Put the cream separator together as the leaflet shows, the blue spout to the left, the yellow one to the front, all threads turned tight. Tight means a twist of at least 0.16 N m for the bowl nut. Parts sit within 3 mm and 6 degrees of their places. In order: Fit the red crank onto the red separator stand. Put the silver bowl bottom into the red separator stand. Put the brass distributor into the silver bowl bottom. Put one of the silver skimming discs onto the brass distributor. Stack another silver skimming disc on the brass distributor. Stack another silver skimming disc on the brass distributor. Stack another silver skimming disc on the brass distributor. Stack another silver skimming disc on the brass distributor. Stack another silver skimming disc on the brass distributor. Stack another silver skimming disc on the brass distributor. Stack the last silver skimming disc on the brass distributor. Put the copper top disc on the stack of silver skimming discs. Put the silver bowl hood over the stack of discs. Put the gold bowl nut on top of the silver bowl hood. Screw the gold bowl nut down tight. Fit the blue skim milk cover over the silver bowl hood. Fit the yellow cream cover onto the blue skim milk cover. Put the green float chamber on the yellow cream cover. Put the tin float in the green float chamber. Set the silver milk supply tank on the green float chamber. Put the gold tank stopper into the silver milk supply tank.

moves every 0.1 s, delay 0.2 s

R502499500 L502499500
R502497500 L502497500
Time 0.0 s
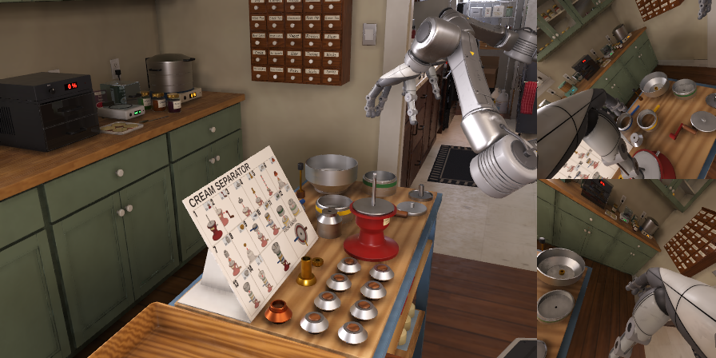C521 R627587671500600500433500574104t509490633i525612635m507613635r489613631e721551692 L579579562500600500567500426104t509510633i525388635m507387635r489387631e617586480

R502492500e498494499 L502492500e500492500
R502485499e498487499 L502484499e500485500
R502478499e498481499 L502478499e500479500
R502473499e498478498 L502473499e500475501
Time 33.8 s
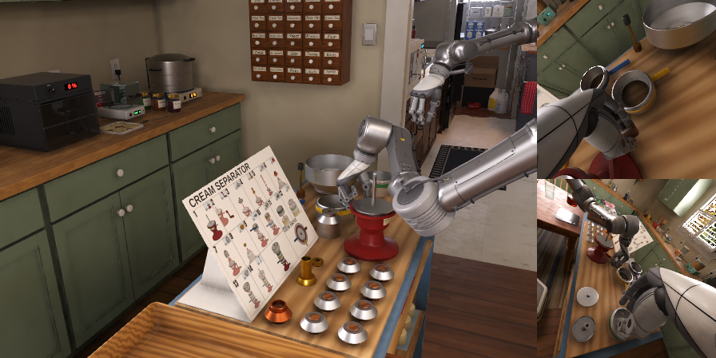C521 R623603641500600500414500449023t515531634i526570636m507570635r489543571e727531656 L562651579533593484585464462016t516466634i525434636m506433635r489455563e579612487

L518516491500501515500t501485496i499509497
L517514491500501515500t500488497m499507497r500499499
L517511491500502514500t500492498i499507498r500499499
L517507491501502513500t499496499i499504499m499505498
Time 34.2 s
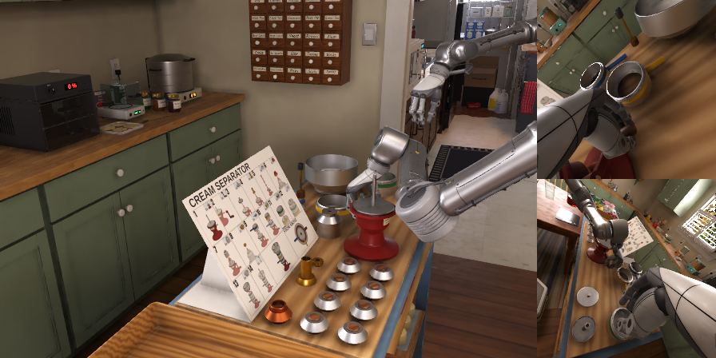C521 R623602641500600500414500449023t515531634i526570636m507570635r489543571e727531656 L568657576517597482590477463013t516463633i526435636m507433636r489454561e581615484

L515504491500502511500t498500499i499503499m500503498
L513501492500501510500t498502500i499502499r500500501
L511500493500501508500t498504501i499501500m500502499r500501502
L509500495500501506500t498502501i500501500m500504499r500501503
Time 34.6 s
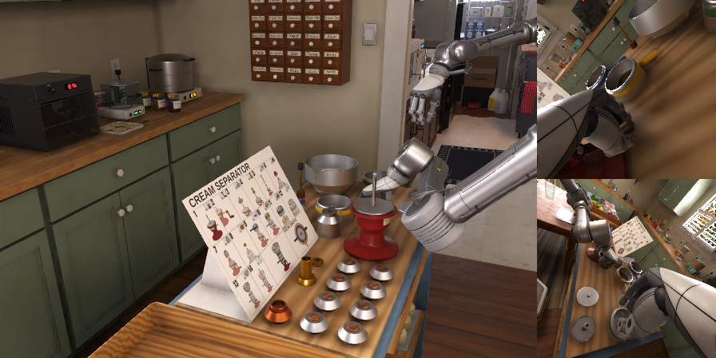C521 R623603641500600500414500449023t515531634i526570636m507570635r489543571e727531656 L573662573499598482592494460008t517460633i526436635m507433636r489453560e584619482

L506500496500501504500t498497499i500502499m500505498
Lt499496499i500501499m500504498
Lt499496499i500501500m500503499
Lt498498500r500501501
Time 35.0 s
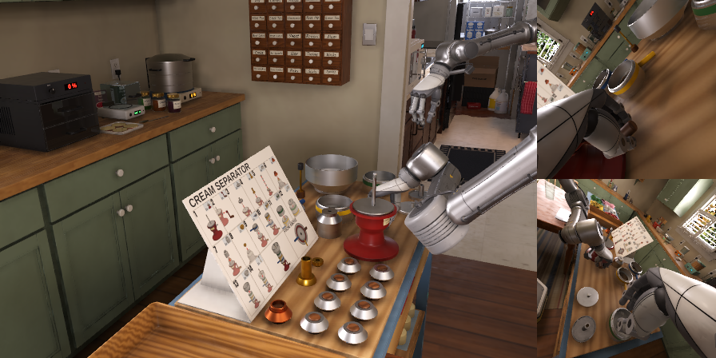C521 R623602641500600500414500449023t515531634i526570636m507570635r489543571e727531656 L577661572489598482591503459013t516465634i526437635m507434635r489454563e585621481

Lt498497499m499504499
R500508496t499497500i500504500m500504500 Lt499498499m500502499
R499522494 Lt500499500i500500499m500500499r500499499
R499537493 Lt500500499i500499500m500499500
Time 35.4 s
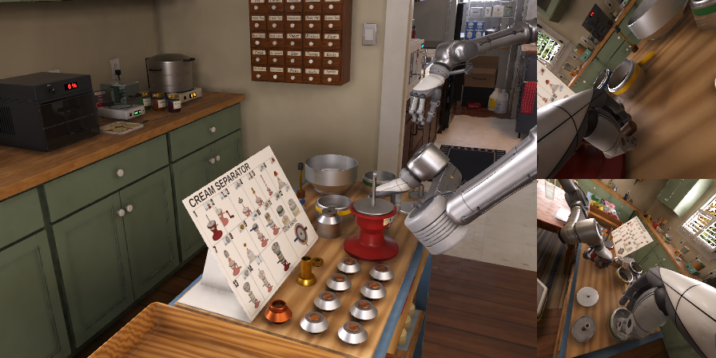C521 R623602641500600500414500449023t515531634i526570636m507570635r489543571e727531657 L577661572489598482591503459012t516464634i526437635m507435635r489455564e585621481

R499549491 Lt500501500i500498500m500499500
R499554490t500499500 Li500498500m500499500
R499556490 Lt500502500i500498500m500498500
R500555491 L501492498t499505500i500495500m500495500r500500501e499494513
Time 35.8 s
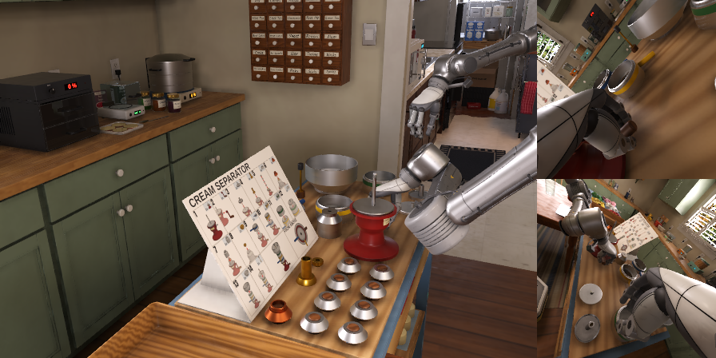C521 R623616639500600500414500449029t515528634i526574636m507574635r489543571e725539659 L577661572489598482591503459014t516465634i526436635m507433635r489454563e585621481

R500554492 L501479498t499508500i500490500m500492500r500501504e496490515
R500548493 L500464499t499508500i500491500r500501505e494487518
R501539495 L500453499t499505500r500501505e494485521
R501525497 L500448497t500501500r500501504e493483522
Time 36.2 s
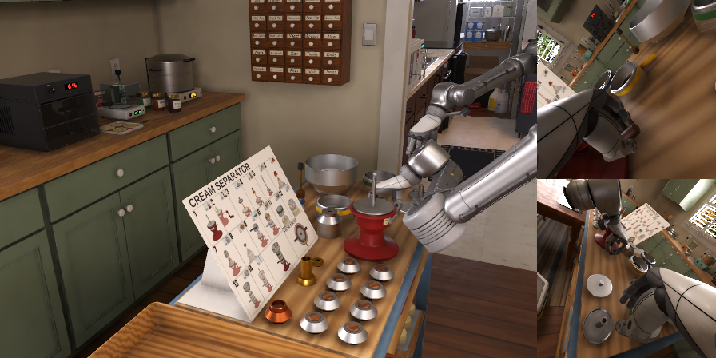C521 R622638637500600500414500449030t515528634i526574636m507574635r489543571e722556660 L577657572489598482591503459024t515470634i526431635m507428635r489455564e584619482

R501511497 L499446495500501500500r500501503e475462520
L496448488500503499500r500501502e458441513
R500500497 L491449480500504499500e457437502
L487454472500506498500e465446488
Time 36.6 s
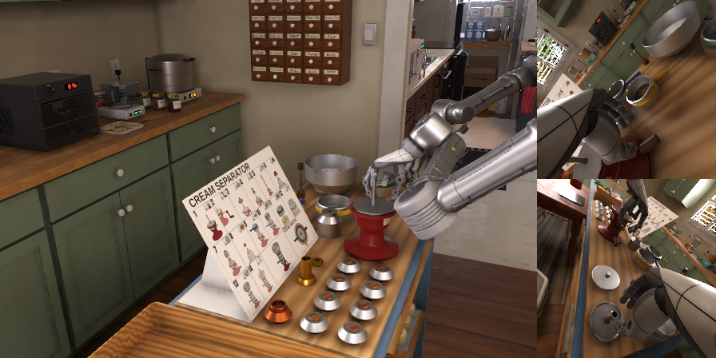C521 R622650636500600500414500449030t515528634i526574636m507574635r489543571e722565660 L577637571489598483591503458034t514474634i526425635m507424635r489456570e577611485

L485459466501508498500e474460476
L483465459501510497500e480471463
L481472455502511497500
L478476453502511497500
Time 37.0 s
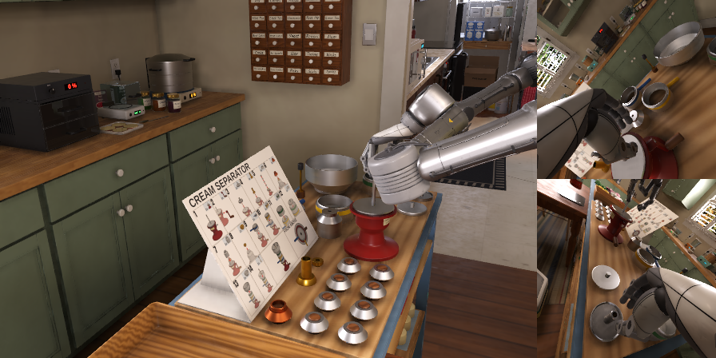C521 R622650636500600500414500449030t515528634i526574636m507574635r489543571e722565660 L572617561488598485587503451033t515474634i526424635m507424635r489457571e561589475

L478478452502511497500
L478478452502511496500
L478479452502512497500
L478480452502512497500
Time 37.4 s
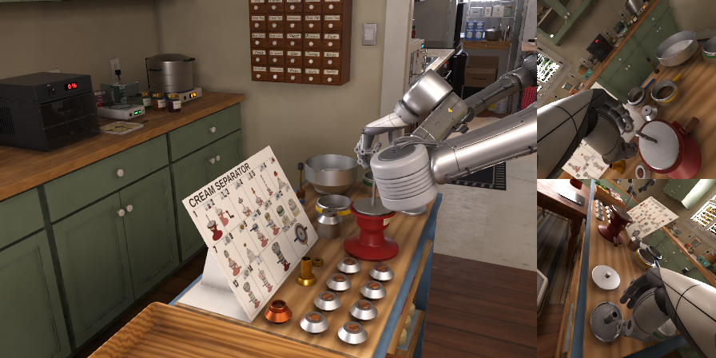C521 R622650636500600500414500449030t515528634i526574636m507574635r489543571e722565660 L564606543490599490578502437033t515474634i526424635m507424635r489457571e558581448

L478482451502511497500e514470440
L477485450503511496500
L477489449502512496500
L476493448502512496500
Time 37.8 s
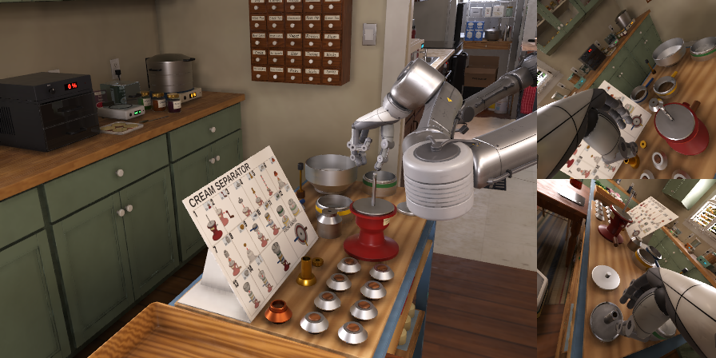C521 R622650636500600500414500449030t515528634i526574636m507574635r489543571e722564660 L556597523493600494566501425033t515474634i526424635m507424635r489457571e564570418

L476497448502511496500
L477506451502510497500
L479517456501509497500
L485525467501507498500
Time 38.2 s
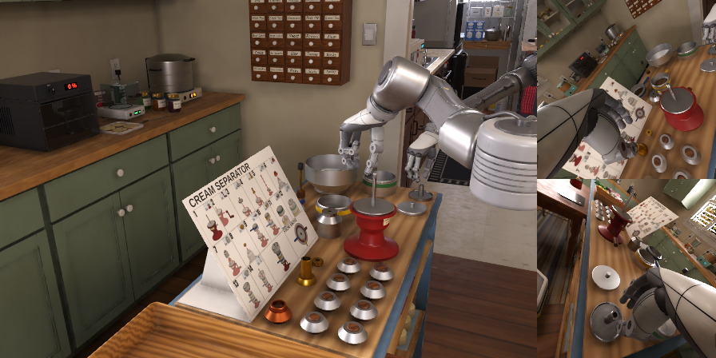C521 R622650636500600500414500449030t515528634i526574636m507574635r489543571e722565660 L547594503497600498552500414033t515474634i526424635m507424635r489457571e580555393

L492528482
L498522493
L500512497
hold
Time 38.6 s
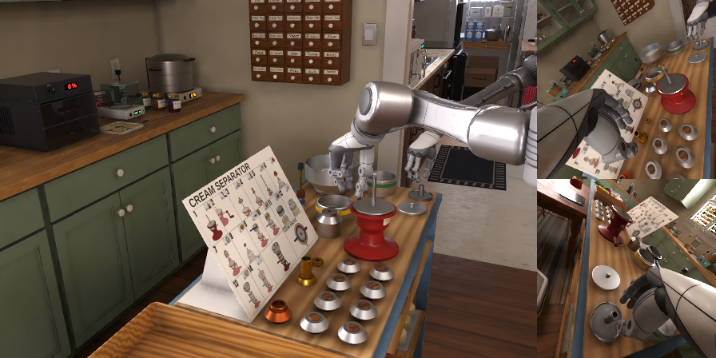C521 R622650636500600500414500449030t515528634i526574636m507574635r489543571e722565660 L541602490500600500543500410033t515474634i526424635m507424635r489457571e589550384

hold
hold
hold
hold
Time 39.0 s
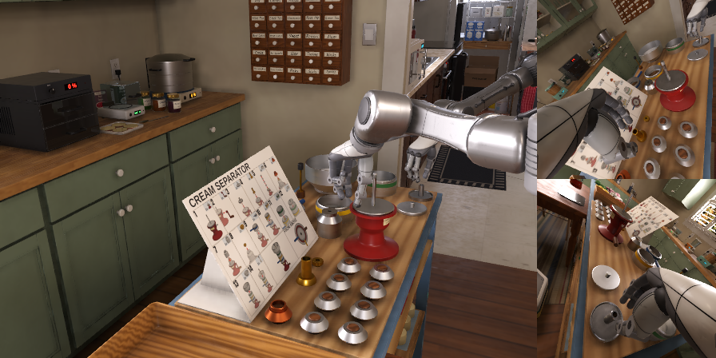C521 R622650636500600500414500449030t515528634i526574636m507574635r489543571e722565660 L541605489499600500543500410033t515474634i526424635m507424635r489457571e589551384

L501501497
hold
hold
hold
R492499486500505500500t500503500i500495500m500497500
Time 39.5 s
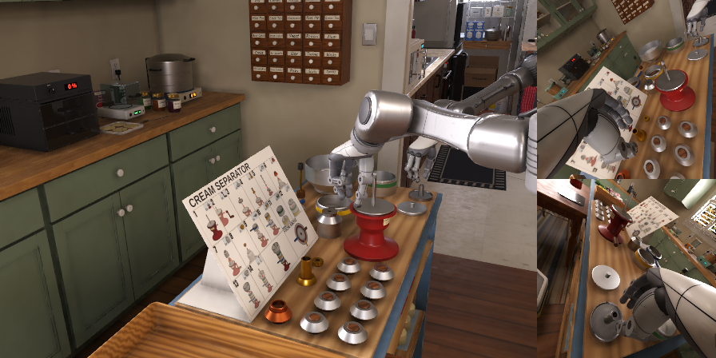C521 R622650636500600500414500449030t515528634i526574636m507574635r489543571e722565660 L541605489499600500543500410033t515474634i526424635m507424635r489457571e589551384

R484498474501511500500t501506500i500494500m500493500
R476497462503515500500t501509500i500494499m500495500
R472496455503517500500t501504500i500493499m500495500
R469495452503519501500t500503500i500495500m500496500
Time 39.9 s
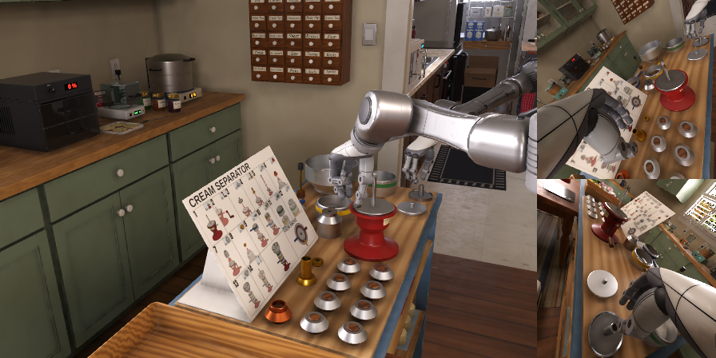C521 R618649630501600501409501458022t515531634i526569636m507569635r489543571e721570659 L541605489499600500543500410033t515474634i526424635m507424635r489457571e589551384

R468495452503519501500t500499500i499501500m500499500
R468495453504519500500t501510497i499497499m500495498r500500499
R468494452504520500500t500500501i500499500m500499500r500500501
R468494452504520501500t499500500i500500501
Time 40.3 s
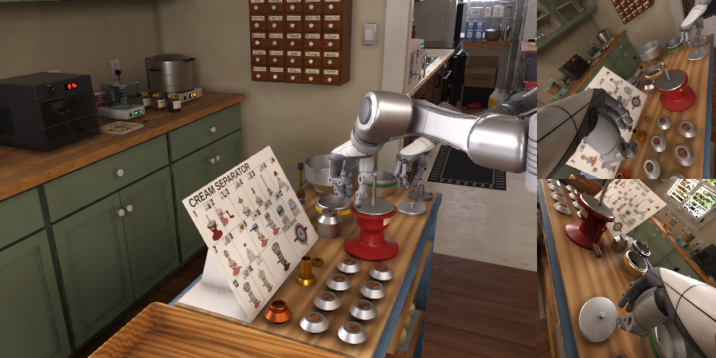C521 R606647611501600505401502483014t516535634i526565635m507566635r489543571e710595653 L541605489499600500543500410033t515474634i526424635m507424635r489457571e589551384

R468494451503519501500t501511496i499494498m500494498r500500499
R469495452503519500500t500500501i500499500m500500501r500500499
R469495452504519500500t500507499i499496499m500497499e440524459
R470495454504518500500t500511496i499494498m500495497r500500497
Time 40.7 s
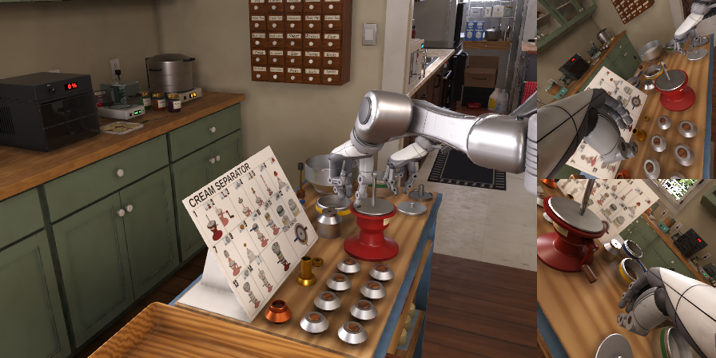C521 R593644592502600508401501512002t517543632i525561634m507561634r489543571e686616638 L541605489499600500543500410033t515474634i526424635m507424635r489457571e589551384

R471496457503517500500t499496501i500502501m500502501r500500501
R477497464503514500500m500504502
R484498473502510500500
R491499483501505500500
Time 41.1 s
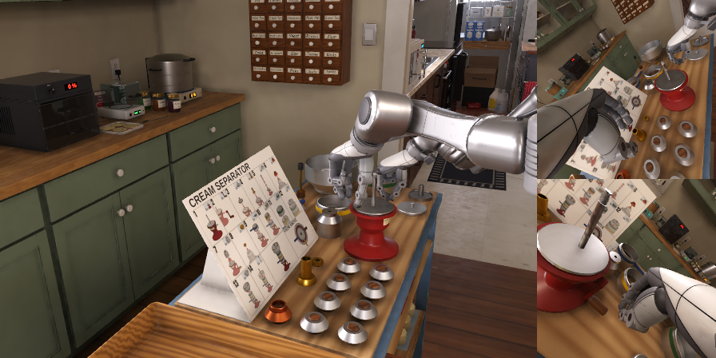C521 R581642574505599511407501537000t518544633i525560635m507560634r489543570e661625618 L541605489499600500543500410033t515474634i526424635m507424635r489457571e589551384

R495500489 L501501499
R497500493
R498500494
R498500494
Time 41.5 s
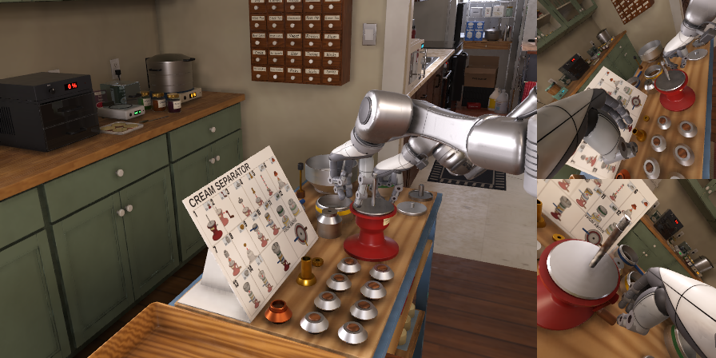C521 R578642568506599512410500543010t516538634i525563636m507564636r489543571e653626608 L541605489499600500543500410033t515474634i526424635m507424635r489457571e589551384

R499501495
R499501496e502498506
R499501496i501501500
hold
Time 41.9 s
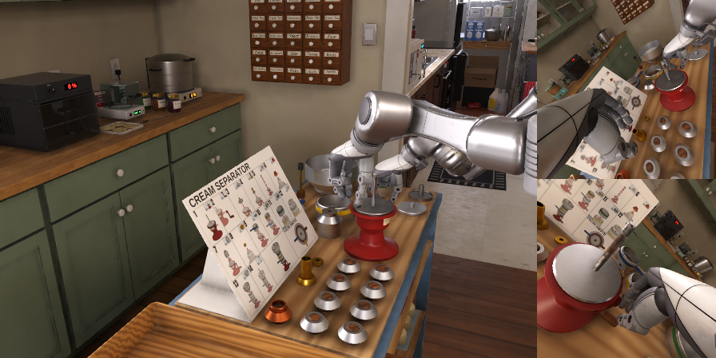C521 R577642566506599512410500543010t516537635i525563636m507564636r489543571e651626606 L541605489499600500543500410033t515474634i526424635m507424635r489457571e589551384

hold
hold
R503501502
R506501507501499500500
R506501506
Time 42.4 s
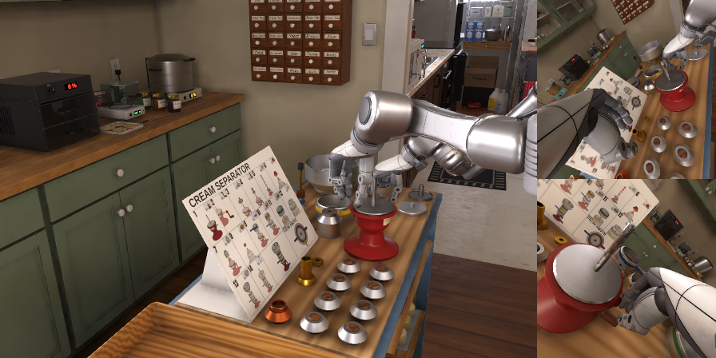C521 R577642566506599512410500543010t516537635i525563635m507564636r489543571e651626607 L541605489499600500543500410033t515474634i526424635m507424635r489457571e589551384

hold
hold
R500501499
R501501501500499500500t500499500i500501500m500501500
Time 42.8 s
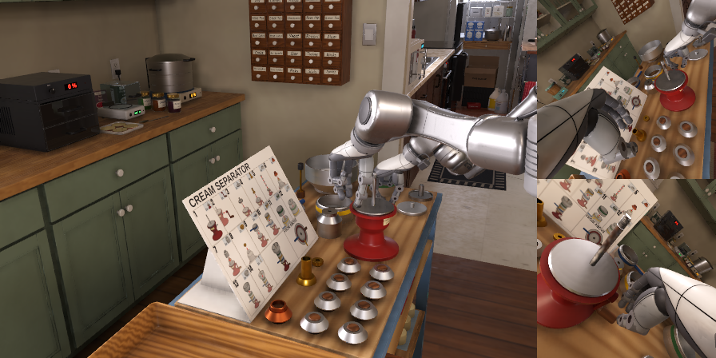C521 R579642568506599513409500542010t516537635i526564636m507564636r489543571e653626609 L541605489499600500543500410033t515474634i526424635m507424635r489457571e589551384

R509502511499495500500t499495500i500504500m500505500
R517503522499490500500t499492500i500508500m500508500
R525504534498486500500t499491500i500509500m500509500e550490549
R529505541497483500500
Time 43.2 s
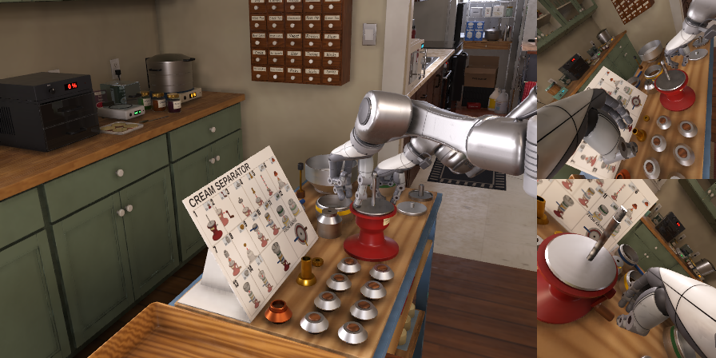C521 R581642571505599512407500538015t516535635i526566636m507566635r489543571e655626611 L541605489500600500543500410033t515474634i526424635m507424635r489457571e589551384

R531506544497481499500
R532506544497481500500
R532505545497481500500
R532505545497481500500
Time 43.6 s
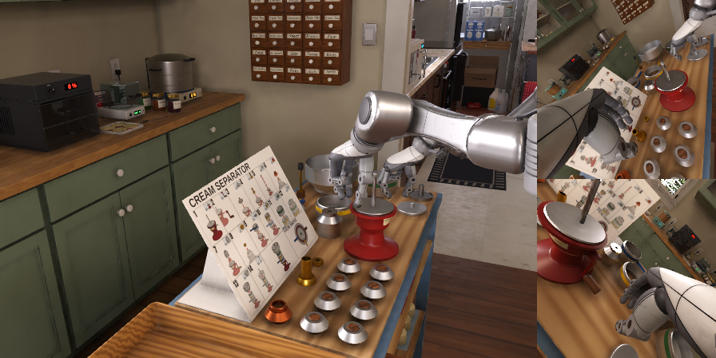C521 R592645589503599510401502514030t515528634i526574636m507574636r489543571e676620631 L541605489499600500543500410033t515474634i526424635m507424635r489457571e589551384

R532505545496481500500
R532506545496481500500e562437533
R531505545496481500500
R531505545497481500500
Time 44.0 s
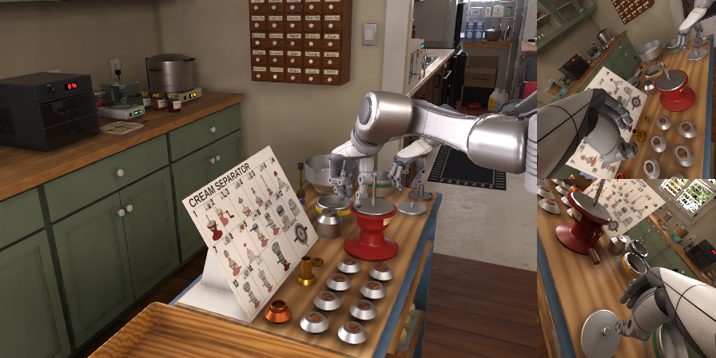C521 R605647608501600506401502486030t515527634i526574636m507574636r489543571e702604648 L541605489499600500543500410033t515474634i526424635m507424635r489457571e589551384

R530505544497482500500
R528505541497484499500
R522503533497487500500
R516502524498491500500
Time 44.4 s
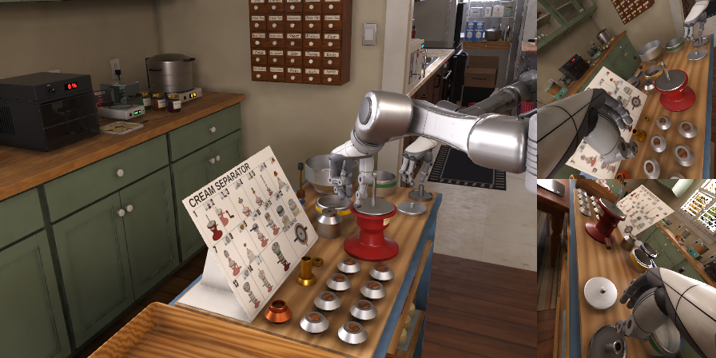C521 R617649627500600502409501460030t515527634i526574636m507574636r489543571e719577658 L541605489499600500543500410033t515474634i526424635m507424635r489457571e589551384

R508501512499495500500
R503500503
hold
hold
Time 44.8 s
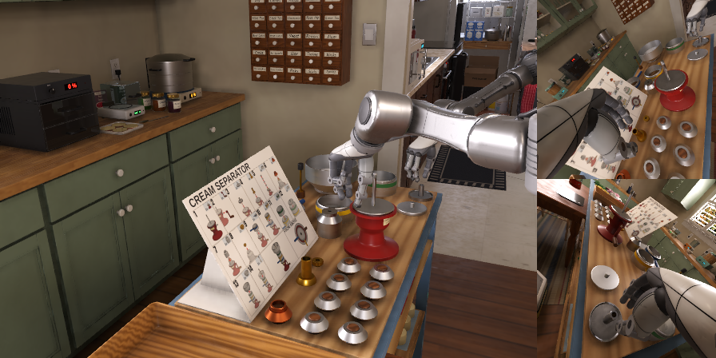C521 R622649636499600500414499449030t515527634i526574636m507574636r489543571e721563660 L541605489499600500543500410033t515474634i526424635m507424635r489457571e589551384

hold
hold
R500501497
hold
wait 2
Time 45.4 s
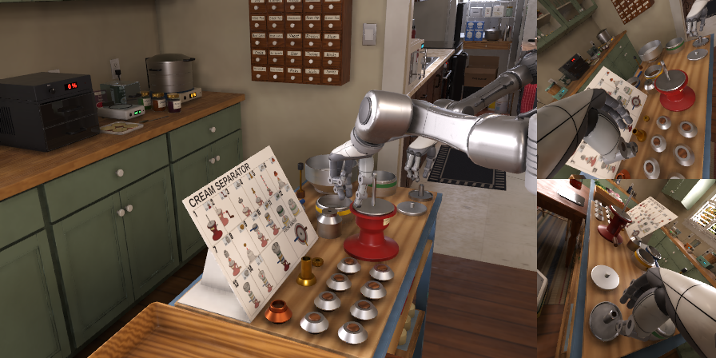C521 R622650636500600500414500449030t515527634i526574636m507574636r489543571e721562660 L541605489499600500543500410033t515474634i526424635m507424635r489457571e589551384

R503509493
R504517490
R503520491
R501517495
R501513497
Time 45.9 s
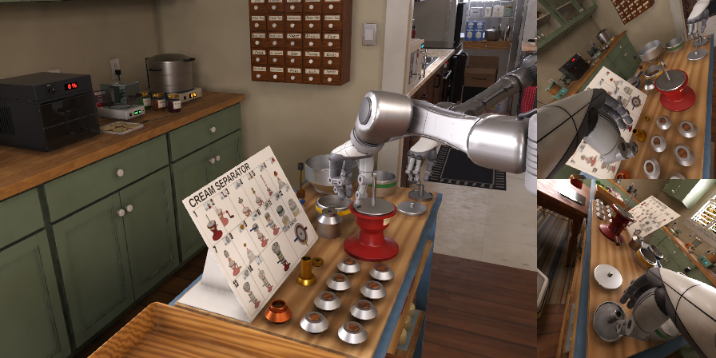C521 R623653635500600500414500449030t515527634i526574636m507574636r489543571e721565660 L541605489499600500543500410033t515474634i526424635m507424635r489457571e589551384

R500509498
hold
R501502497
hold
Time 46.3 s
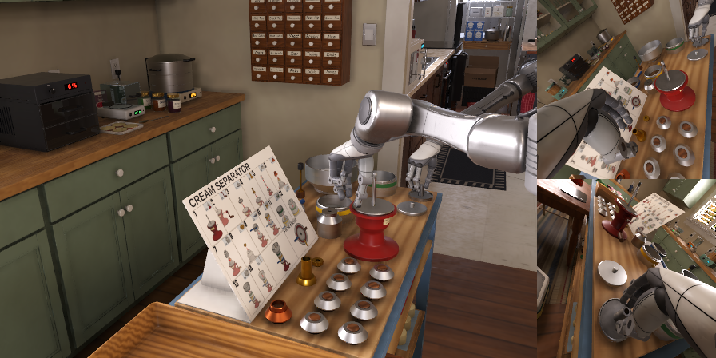C521 R623658634500600500414500449030t515527634i526574636m507574636r489543571e721570659 L541605489499600500543500410033t515474634i526424635m507424635r489457571e589551384

hold
R500500498t501504500i500497500m500498500
R499500499t501507500i500494500m500495500
Rm500495500
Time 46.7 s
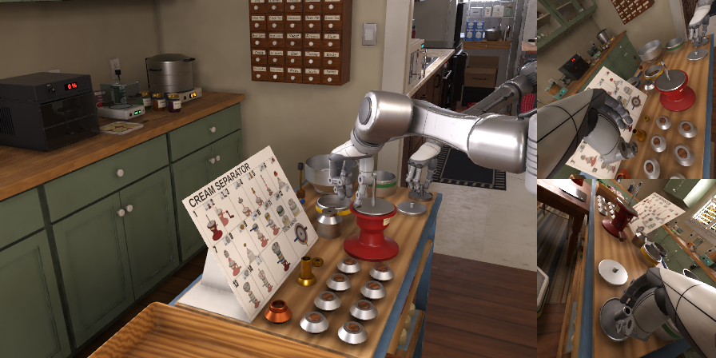C521 R623659634500600500414500449030t515527634i526574636m507574636r489543571e721570659 L541605489499600500543500410033t515474634i526424635m507424635r489457571e589551384

Rt501505500i500494500m500494500
Rt501505500i500494500m500494500
Rt500500499i500494500m500494500
Ri500495500m500494500
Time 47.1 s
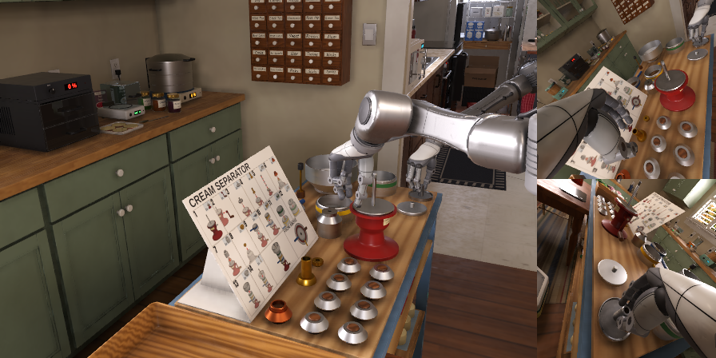C521 R623659634500600500414500449017t516534635i526567636m507568636r489543571e721570659 L541605489499600500543500410033t515474634i526424635m507424635r489457571e589551384

Rt501510497i499496498m500497498r500500499
Rt502523493i498491496m499493495r500500497
Rt503526491i497490495m499492494
Rt503527490i497487495m499490495r500500497
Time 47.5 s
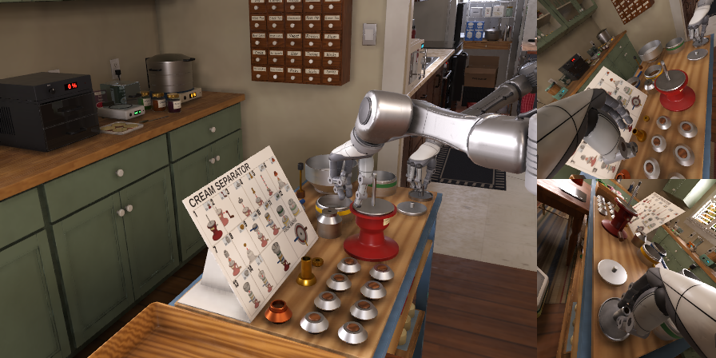C521 R623659634500600500414500449011t516535634i526562635m507562635r489543571e721570659 L541605489499600500543500410033t515474634i526424635m507424635r489457571e589551384

R500498497t502526489i497485494r500500497
R499488495t502526489i497484493m500489495r500500497
R496476492t502528488i496482493r500500497
R489468481t502529487i496481492m500487493r500501497
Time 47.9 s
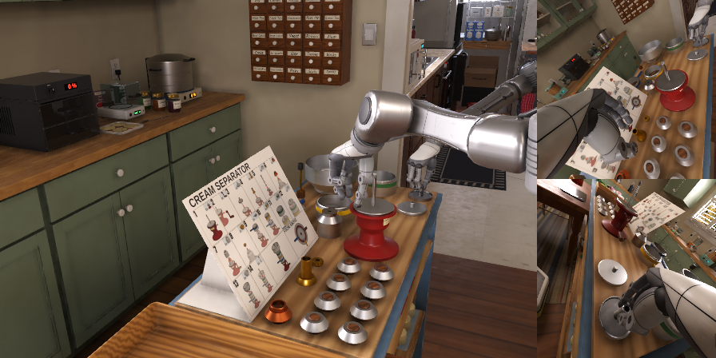C521 R623658634500600500414500449007t517540633i526564635m505562634r489543567e721570659 L541605489499600500543500410033t515474634i526424635m507424635r489457571e589551384

R481465470t503532484i496480491m500485492r500501497
R476466462t503533483i496479491m500484492r500501497
R474467461t502532484
R474469460500500500500t502531485r500501498
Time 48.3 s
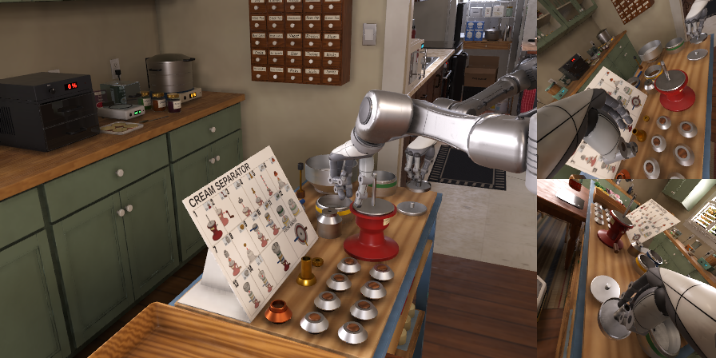C521 R617645626500600500414500449005t517541633i527563635m506562634r489544563e719567660 L541605489499600500543500410033t515474634i526424635m507424635r489457571e589551384

R474469461t502529486i495481492m500485492
R474468461t501528487i495482492m500486493r500502499
R474468460t501526488m500487493
R474469460t501525489i495484493
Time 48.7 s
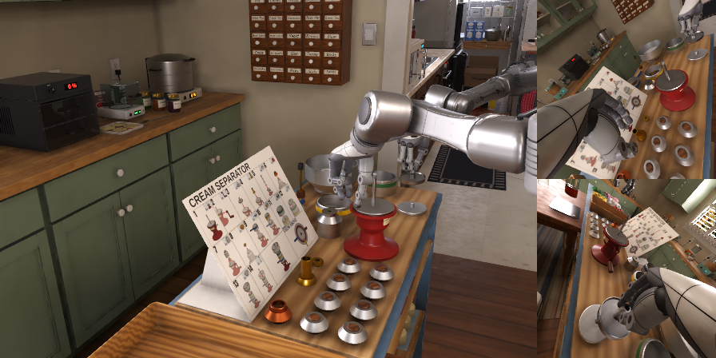C521 R605630608500600500414500450005t517541633i528563635m507562635r489546561e703575661 L541605489499600500543500410033t515474634i526424635m507424635r489457571e589551384

R474469461t500524489m499488493
R474468461t500524490m499488494
R475468461t500524490i495485494
R474468460t500524489
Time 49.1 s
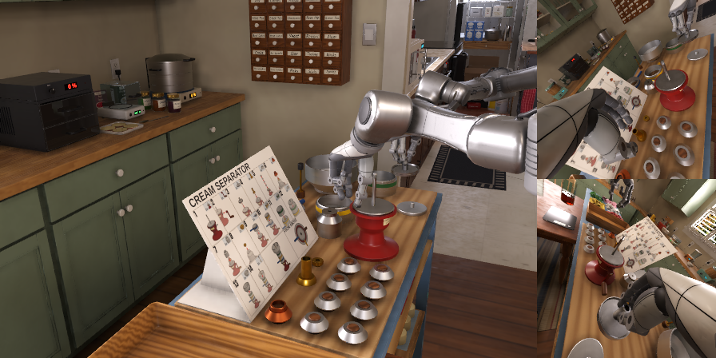C521 R596619594500600500414501450006t517540633i527562635m507562634r489547560e688578659 L541605489499600500543500410033t515474634i526424635m507424635r489457571e589551384

R474470459t500525489i495484493
R472474458t500526489
R471478457t501528487i496482492m499487493
R470484455t501529487i497481492
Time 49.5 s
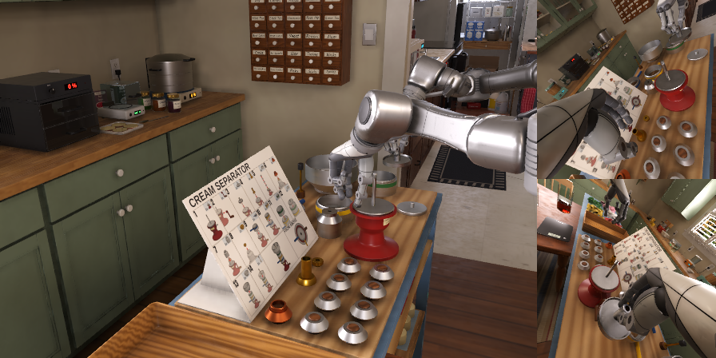C521 R585607578501600500414501450006t517540633i526563635m506562634r489547560e665578654 L541605489499600500543500410033t515474634i526424635m507424635r489457571e589551384

R470489454t500529487m500486493
R470494455t501530486i497480491
R472497458t500529486
R478499465t500528487i494482492
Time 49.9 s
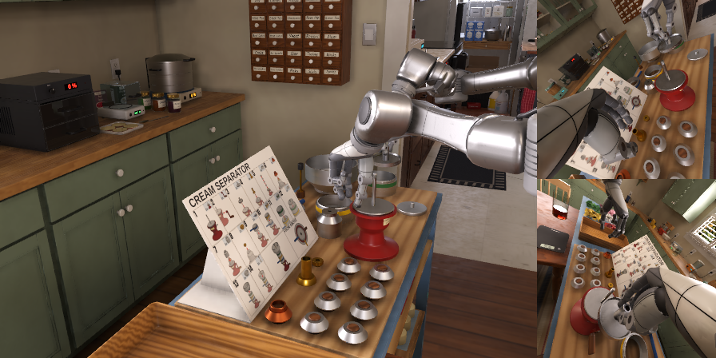C521 R573601559501600500414501449005t517541633i527563635m506562634r489547560e642576642 L541605489499600500543500410033t515474634i526424635m507424635r489457571e589551384

R484500475t500527488i494484493m499487493
R492500487t499526488
Rt499526489m499488494
Rt499526489
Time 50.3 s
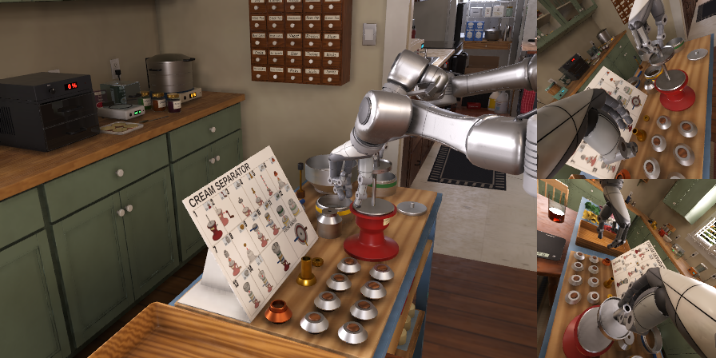C521 R564600546501600501414501449006t517540633i526563635m506562635r489547560e629576630 L541605489499600500543500410033t515474634i526424635m507424635r489457571e589551384

Rt499526488
Rt499526488
Rt499526488
R501502498499500502500t499527488m500488494
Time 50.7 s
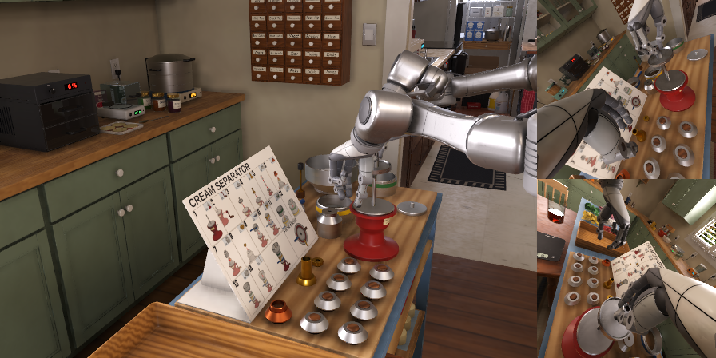C521 R564600547500600500414500449006t517540633i526563635m506562634r489547560e628576629 L541605489499600500543500410033t515474634i526424635m507424635r489457571e589551384

R503505499498500505500t499527488
R504508500497500506500t499527488
R504511500498500504500t498527488
R502519499t498527488
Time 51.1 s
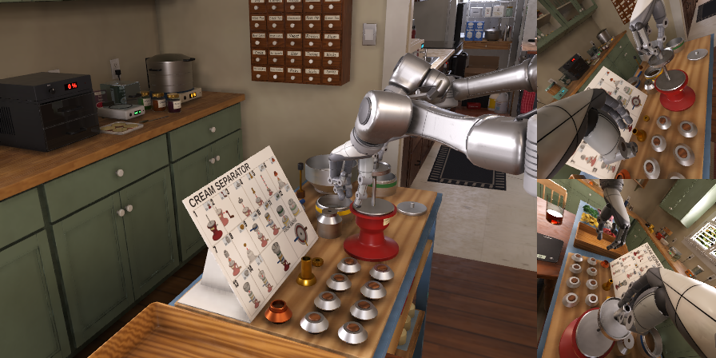C521 R565602546496600498414495450006t517540633i526563635m505562634r489547560e630579630 L541605489499600500543500410033t515474634i526424635m507424635r489457571e589551384

R501528498t498527488
R500535498t498527488
R500538499t498527488
R501534498t498527488
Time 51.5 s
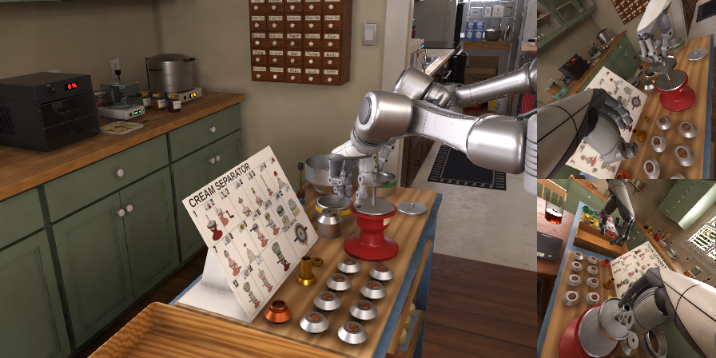C521 R565613547494600497414493450006t517540633i526563635m505562634r489547560e635588630 L541605489499600500543500410033t515474634i526424635m507424635r489457571e589551384

R501525498t497527487
R501516498t497527487
R500509498t497527487
R500506498t497528487i496482492
